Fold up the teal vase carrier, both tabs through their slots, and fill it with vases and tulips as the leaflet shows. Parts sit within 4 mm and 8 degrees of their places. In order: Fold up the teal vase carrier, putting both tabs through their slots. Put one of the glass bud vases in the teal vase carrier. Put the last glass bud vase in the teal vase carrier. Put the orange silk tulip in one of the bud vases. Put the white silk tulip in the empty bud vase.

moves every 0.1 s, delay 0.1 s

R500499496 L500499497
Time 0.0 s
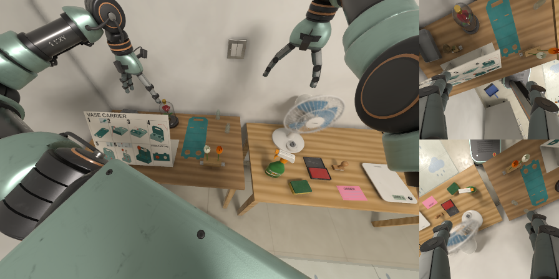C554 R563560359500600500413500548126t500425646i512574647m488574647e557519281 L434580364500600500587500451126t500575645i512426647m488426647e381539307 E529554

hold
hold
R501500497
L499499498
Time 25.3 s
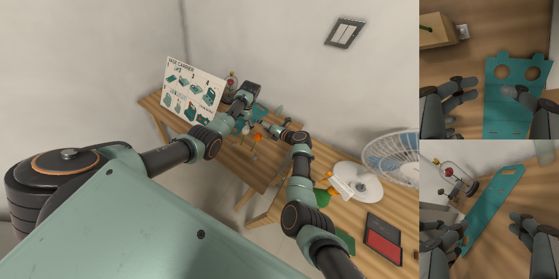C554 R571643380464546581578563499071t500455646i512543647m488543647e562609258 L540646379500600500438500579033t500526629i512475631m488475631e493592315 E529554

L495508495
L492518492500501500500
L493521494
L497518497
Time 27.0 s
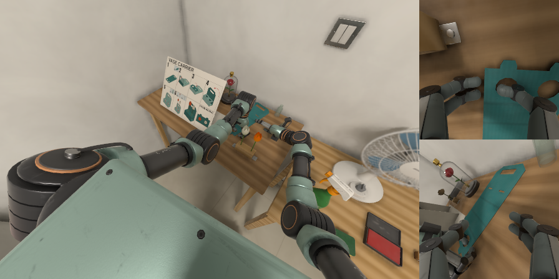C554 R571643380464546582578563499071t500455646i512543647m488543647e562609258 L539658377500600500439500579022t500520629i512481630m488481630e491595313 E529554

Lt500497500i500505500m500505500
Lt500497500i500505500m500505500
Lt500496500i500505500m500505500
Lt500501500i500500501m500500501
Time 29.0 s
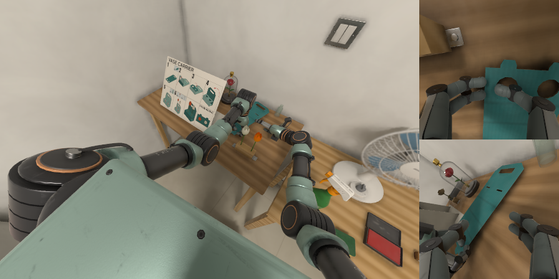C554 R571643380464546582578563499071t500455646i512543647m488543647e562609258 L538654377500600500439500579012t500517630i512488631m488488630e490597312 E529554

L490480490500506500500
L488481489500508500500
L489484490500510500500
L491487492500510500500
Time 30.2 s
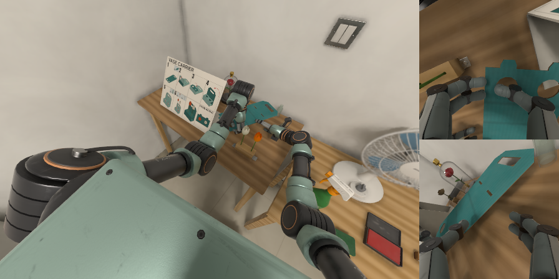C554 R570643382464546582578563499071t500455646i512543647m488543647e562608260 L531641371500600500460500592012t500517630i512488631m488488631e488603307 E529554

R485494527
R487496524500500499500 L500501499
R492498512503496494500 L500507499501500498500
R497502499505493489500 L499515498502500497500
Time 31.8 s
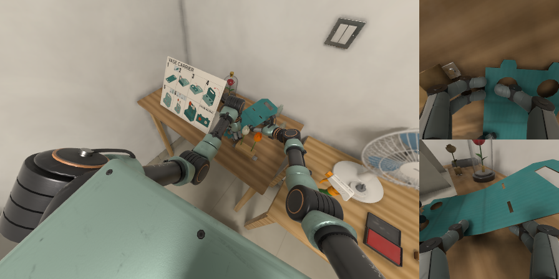C554 R566649388465546582591496542071t500455646i512543647m488543647e564601266 L531656371508600504460500592012t500517630i512488631m488488631e484609302 E529554

R501505498505497486500t500502499 L500501499497500506500
R502504498504498489500 L500501500498500506500t500496497i500503498m500502500
R501506498503499493500t500504500i500497500m500497500
R501510498t500508500i500494500m500494500
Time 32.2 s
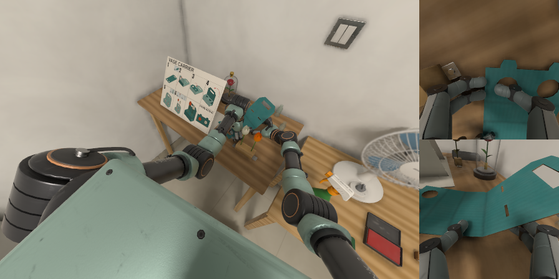C554 R567651388469545584588480543071t500454645i512543647m488542647e562602265 L532657371500600500460500592012t500517630i512488631m488488631e486606306 E529554

R501508498t500510499i500492499m500492499 L499500499
Rt500508500i500496500m500496500
Rt500508500i500496500m500497500
hold
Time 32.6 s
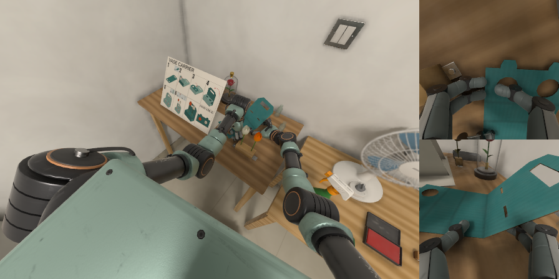C554 R566652388468544584588481544062t500457645i512537647m488535647e564601267 L532657372500600501460500592012t500517630i512488630m488488631e487606306 E529554

Rt500505500i500498500m500499500
L499496499499500502500
Ri500499500m500501500 L500492500498500504500
Rt500504500 L501487500497500506500
L503482501497499507500
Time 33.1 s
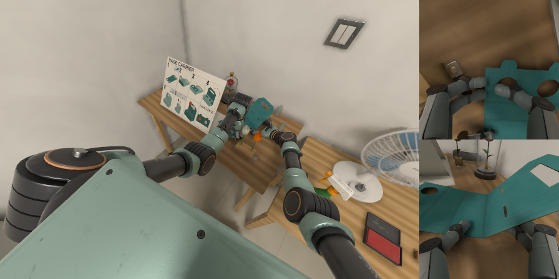C554 R566652388468544584588481544063t500457645i512537647m488535647e564601267 L532655372496600498461500592012t500517630i512488630m488488631e488604307 E529554

Rm500501500 L505480502497499507500
Rt500504501 L506481503497500507500i500502500
Ri500499500 L507482503498500507500
Ri500499500 L508486503498500506500t500494496i500504499m500503498
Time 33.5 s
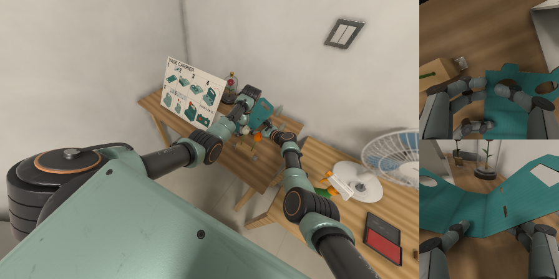C554 R567652388468544584588481544063t500456645i512537647m488536647e564601267 L534647373485599494460500592011t500517630i512488630m488489631e493594313 E529554

Ri500501500 L505491502
Ri500501500m500501500 L502496500t500495498i500505498m500503498
Rt500503500 Lt500497500m500503499
Ri500499500 Lt500500503i500502501m500501502
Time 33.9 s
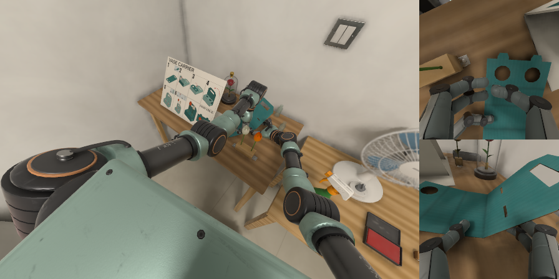C554 R567652388468544584588481544063t500457646i512538647m488537646e564601267 L536644373481598492460499592001t500511627i512492629m488492629e496587316 E529554

Lt500498503i500503502m500503502
Ri500499500 Lt500497502
Lt500495500
Lt500499499i500501499m500501499
Lt500497498i500504498m500504498
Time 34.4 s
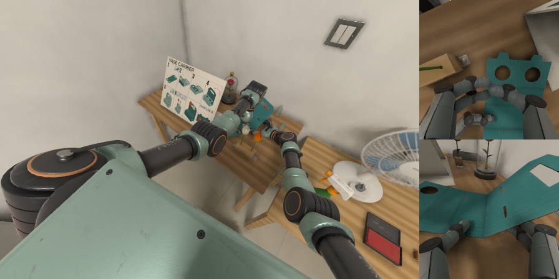C554 R567652388468544584588480544064t500457645i512538647m488537646e564601267 L536644373481598492460499592000t500507629i512496630m488495630e496587316 E529554

R500500500500500500500 Lt500494496i500506497m500506497
Lt500493496i500506497m500506497
hold
hold
hold
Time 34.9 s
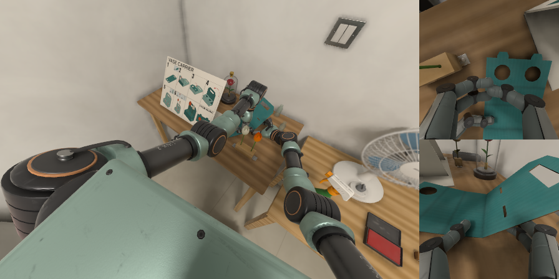C554 R566652388467544584588481544062t500458645i512538647m488537646e563601266 L535644373481598492460500592000t500505628i512498629m488498629e496587315 E529554

Lt500498499i500502499m500502499
Lt500501501i500499501m500499501
hold
hold
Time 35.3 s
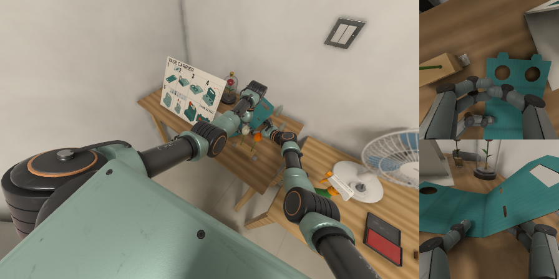C554 R567652388468544584588481544061t500459645i512538647m488537646e563601266 L535644373481598492460500592000t500506628i512497630m488497630e496587315 E529554

R499499498 Li500501499
hold
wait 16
L497502498501500497500i500500499
L494506497503500494500t500505500i500494500m500494500
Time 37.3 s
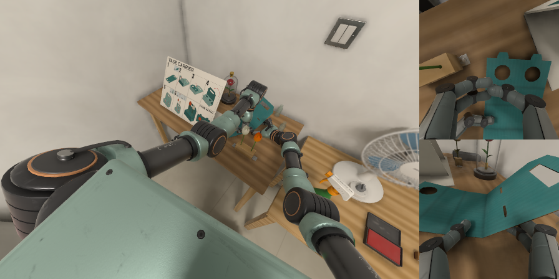C554 R566652388468544584588481544061t500459645i512538647m488537646e563601266 L535645373483598493460500592000t500506629i512497630m488497630e495589314 E529554

L492508497503500492500t500513502i500485501m500486501
L492507497503500492500t500516501i500482501m500482500
L493508497503500493500t500513501m500486500
L494508497503501494500t500507500
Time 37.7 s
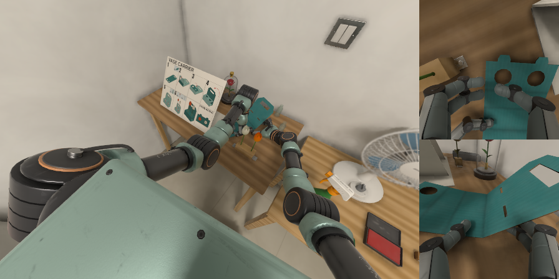C554 R567652388468544584588481544061t500459645i512538647m488537646e563601266 L533648372493600497460500592020t500519630i512482631m488483631e491598310 E529554

L495507498502501495500
L496506498502500496500t500501499
L498505499t500500499
L499506499
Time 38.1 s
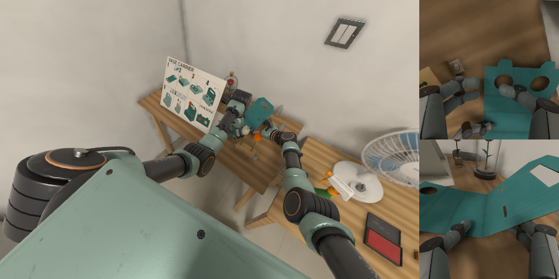C554 R567652388468544584588481544061t500459645i512538647m488537646e563601266 L531652371500600500460500592029t500524629i512478631m488478631e487605306 E529554

L499508499
L499510499
L500509499
L500506499
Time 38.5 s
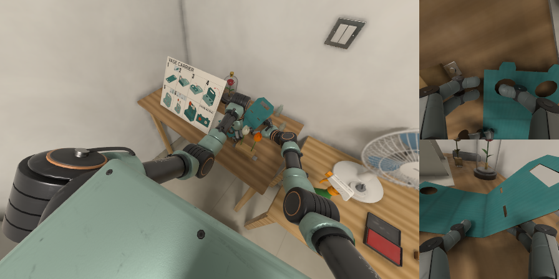C554 R567652388468544584588481544061t500459645i512538647m488537646e563601266 L531656371500600500460500592029t500524629i512478631m488478631e486606306 E529554

L499503499
L499501499
hold
hold
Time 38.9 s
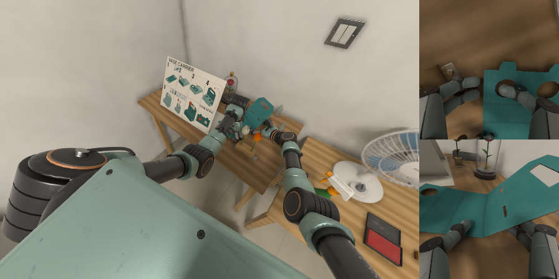C554 R567652388468544584588481544061t500459645i512538647m488537646e563601266 L531657371500600500460500592029t500524629i512478631m488478631e486606305 E529554

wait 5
Lt500495500i500505500m500505500
hold
Li500505500m500505500
Lt500497500i500505500m500505500
L499498499i500505500m500505500
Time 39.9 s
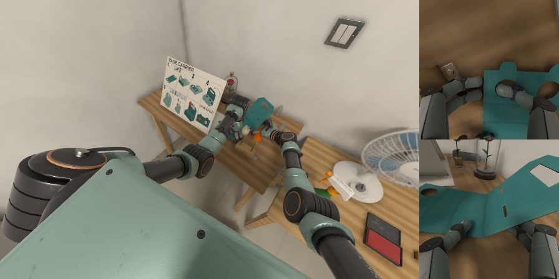C554 R567652388468544584588481544061t500459645i512538647m488537646e563601266 L531657371500600500460500592020t500519629i512482631m488482631e486606305 E529554

Lt500497500i500505500m500505500
Lt500497500i500500499m500505500
Lt500500499i500501499m500501500
Lt500499498i500503498m500501498
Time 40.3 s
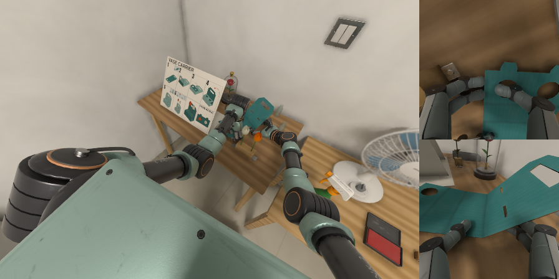C554 R567652388468544584588481544061t500459645i512538647m488537646e563601266 L531657371500600500460500592014t500517630i512486631m488486631e486606305 E529554

Lt500498498m500502498
Lt500497499i500504499m500503498
hold
hold
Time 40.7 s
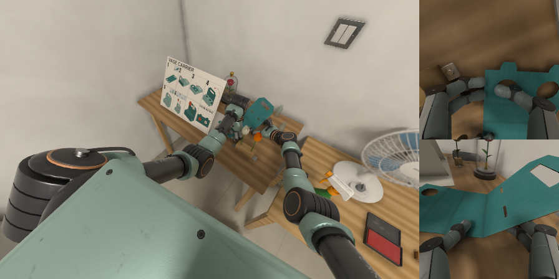C554 R567652388468544584588481544061t500459645i512538647m488537646e563601266 L531657371500600500460500592013t500517629i512487630m488487630e486606305 E529554

Lt500497499i500504499m500503499
L500499499t500496498m500504499
L500494499498500504500t500495498
L500490499496500509500t500494497i500505498m500505498
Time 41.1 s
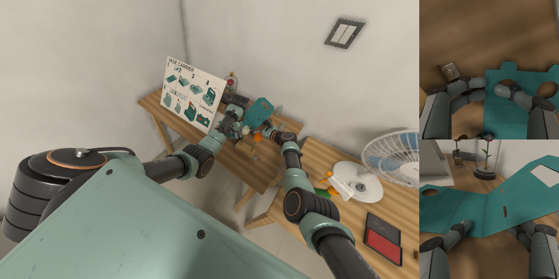C554 R567652388468544584588481544061t500459645i512538647m488537646e563601266 L531657371500600500460500592012t500517629i512488630m488487630e486606305 E529554

L502488499495500512500t500493497
L502489500495500512500t500493496i500506497m500506497
L502490500495500511500
L503491500495500511500t500492495i500507497m500507497
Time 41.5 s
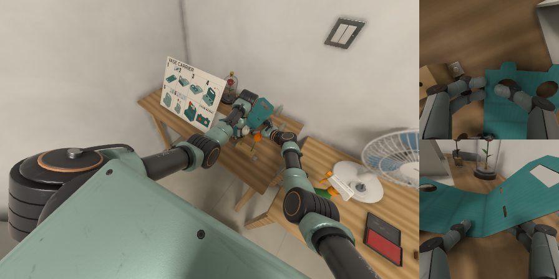C554 R566652388468544584588481544061t500459645i512538647m488537646e563601266 L531653371484598493460500592012t500517630i512488631m488487631e492596311 E529554

L502490500497500508500
L502489500499500504500
L502490499499500502500
L503489500500500500500
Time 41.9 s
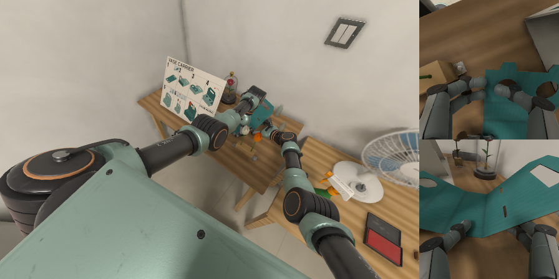C554 R566652388468544584588481544061t500459645i512538647m488537646e563601266 L532649372472595489460499592012t500517630i512488631m488488631e497582318 E529554

L502490500
L502492499
L502493499500500499500
L502494499
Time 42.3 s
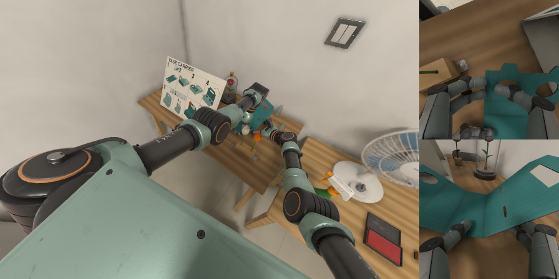C554 R567651388468544584588481544060t500460645i512538647m488537646e563601266 L534646372472595488460499592012t500517630i512488631m488488631e498576320 E529554

L500495499501500499500
hold
Lt500490494i500506498
hold
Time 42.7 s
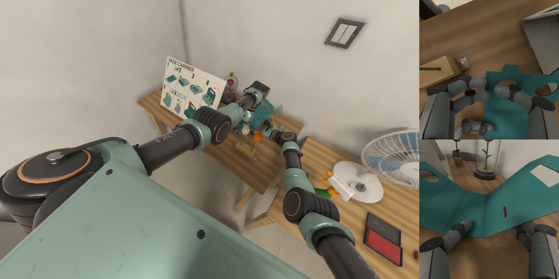C554 R567652388468544584588481544060t500460645i512538647m488537646e563601266 L534645373473596489460499592009t500517630i512488630m488494628e498577319 E529554

L499498498
hold
hold
hold
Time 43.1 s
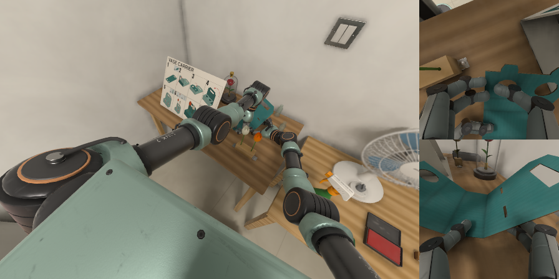C554 R567652388468544584588481544060t500460645i512538647m488537646e563601266 L534645373473595489460499592008t500516631i512488631m488494628e498576320 E529554

hold
Lt500493495i500505499
Lt500498499i500502500
Lt500501500i500499500m500499500
Lt500502500i500498500m500498500
L498499498t500504499i500496500m500496500
Lt500505499i500495500m500495500
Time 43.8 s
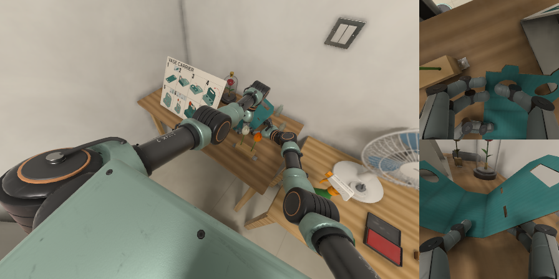C554 R567652388468544584588481544061t500460645i512538647m488537646e563601266 L535645373473596489460499592010t500518631i512487631m488494628e498576320 E529554

Lt500507499i500491500m500486502
Lt500505499m500487502
Lt500502499m500490502
hold
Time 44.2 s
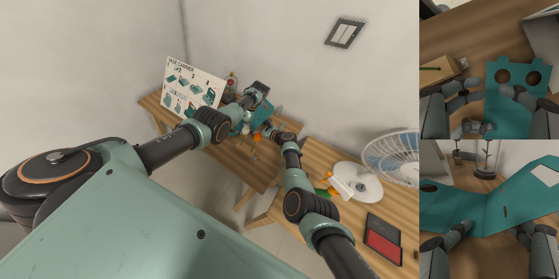C554 R567652388468544584588481544060t500460645i512538647m488537646e563601266 L534645373473596489460499592026t500524630i512479631m488482629e498576320 E529554

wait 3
Lm500499500
L499498497
L499495498
L500492498
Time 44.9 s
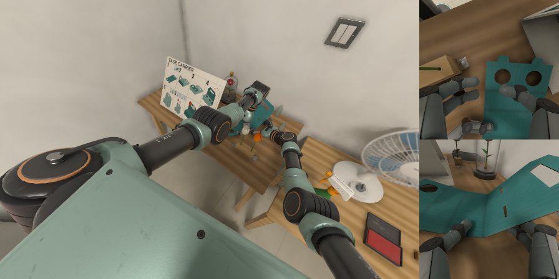C554 R567652388468544584588481544060t500460645i512538647m488537646e563601266 L535645373473596489460499592030t500524629i512477631m488477630e498576320 E529554

L501488499
L502486499
L501490499
L499496498
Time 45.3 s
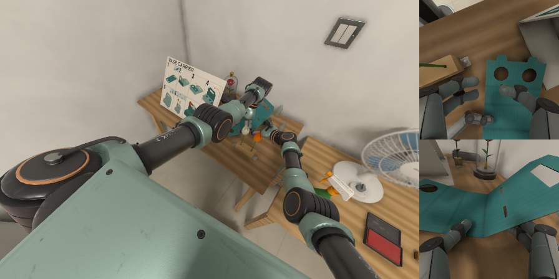C554 R566652388468544584588481544060t500460645i512538647m488537646e563601266 L536640373473596489460499592030t500524629i512477631m488477630e499573320 E529554

hold
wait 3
Lt500505506i500494505m500494506
Lt500519514i500478514m500479515
Lt500535517i500461516m500461516
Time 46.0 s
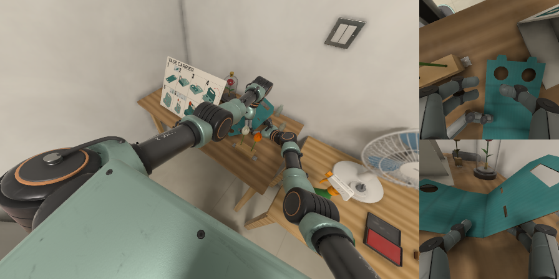C554 R566652388468544584588481544060t500460645i512538647m488537646e563601266 L536640373473596489460499592037t500528633i512474634m488473634e499573320 E529554

Lt500539510i500457509m500458509
Li500471502
Lt500518499m500486499
Lt500509498i500496499
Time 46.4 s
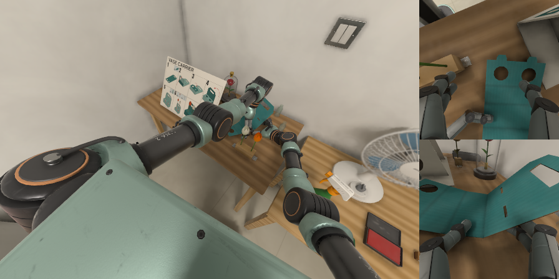C554 R566652388468544584588481544060t500460645i512538647m488537646e563601266 L536640373473596489460499592119t500566647i512430647m488430647e499573320 E529554

hold
L498498498500499499500t500497499i500504500m500504500
L496498497499494497500t500488500i500512500m500512500
L494497497499489494500t500488500i500512500
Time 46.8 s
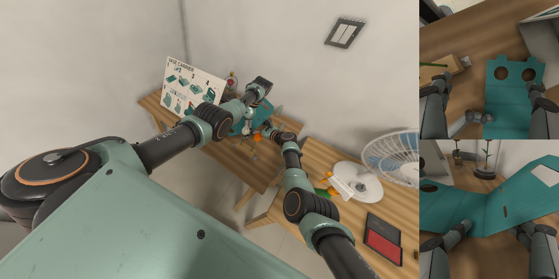C554 R566652388468544584588481544060t500460645i512538647m488537646e563601266 L536640373474596488459500591126t500572646i512429647m488429647e498576320 E529554

L494497497499486493500t500490499i500511499m500510499
L495496496499485493500t500493500i500511500m500510500
L497496496499485493500t500494500i500512500m500511500
L498496497499486494500t500495500i500512500m500511500
